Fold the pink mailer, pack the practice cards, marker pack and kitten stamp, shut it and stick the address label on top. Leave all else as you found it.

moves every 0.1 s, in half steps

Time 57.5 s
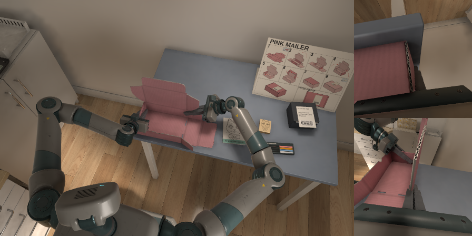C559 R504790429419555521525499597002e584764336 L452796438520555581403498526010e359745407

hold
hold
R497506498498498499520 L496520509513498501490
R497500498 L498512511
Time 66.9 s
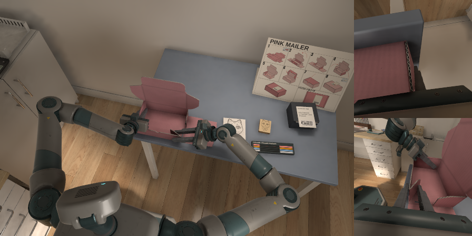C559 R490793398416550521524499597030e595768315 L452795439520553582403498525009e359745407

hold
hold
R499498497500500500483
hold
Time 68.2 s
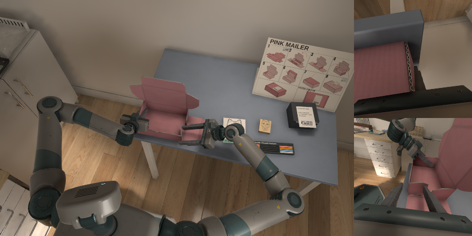C559 R501789397416550521524499597068e598767311 L452795438520553582403498525009e359745407

R615458472512492493460
R610462473526484486460
R597470482545472474470
R588478492559464467500
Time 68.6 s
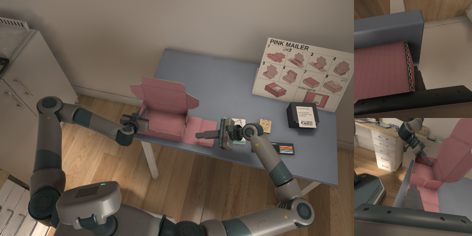C559 R518784394419554521514482597000e602762301 L452795438520553582403498525009e359745407

R582486502568458461500e509476487
R581490514571456460500
R579494522572456458500 L499498502
R579496529572456458500 L499492502509500501500
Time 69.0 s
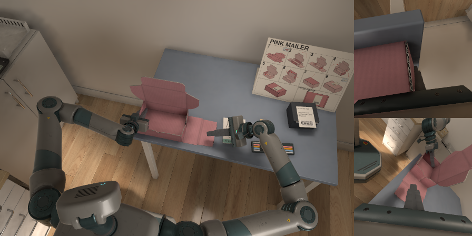C559 R532782396426562526484446582000e604759298 L452795439520553583403498525009e359745407

R577500533572456458500 L496490502508500495500
R574502536574456459500 L494492501502498489500
R571512538575456458500 L493494500499498483500
R563522538572458458500 L493494500497500479500e464508489
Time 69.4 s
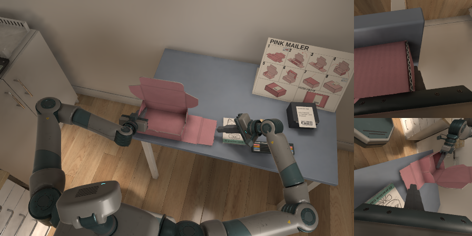C559 R544784402432565535453426547000e604759297 L452794439522550583403503524009e357745406

R538546534564462463500 L493496500496500476500e462498490
R513566525553470470500 L493496500496500476500
R496558514535480479500 L496496500495500482500e474490493
L497498498
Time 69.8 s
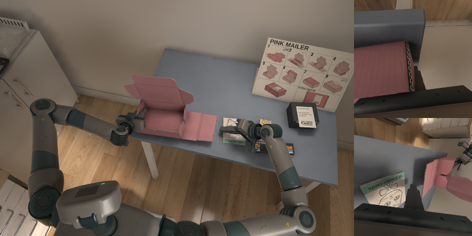C559 R547793406436565542436425517000e603764295 L451794439528550582404514524009e352745404

hold
hold
R498500499
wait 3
L497496498501500498500
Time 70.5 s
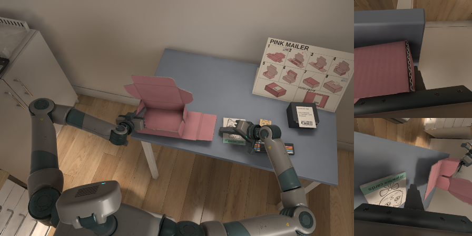C559 R547794406437565542435426516000e603764295 L451794439528550582404515524009e351744404

Le500496500
hold
hold
L498498499
